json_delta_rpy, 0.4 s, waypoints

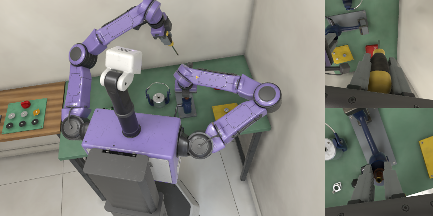R 396 -143 154, 25 4 -97, 13 -99 0, 21. L 504 -50 396, 28 -20 -94, 96 1 29, 30. Base. Camera -450 -303 1281, 55 19 -82, 19 -98 -9

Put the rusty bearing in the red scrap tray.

{"right": {"position": {"x": -0.8, "y": 0.7, "z": 10.7}, "rotation": {"roll": 0.1, "pitch": -0.7, "yaw": 0.0}, "grip": 0.10}, "left": {"position": {"x": -2.5, "y": 0.7, "z": 1.3}, "rotation": {"roll": -0.1, "pitch": -0.2, "yaw": 0.0}, "grip": 0.00}, "base": {"forward": -0.1, "left": 0.0, "turn_left": 0.0}}
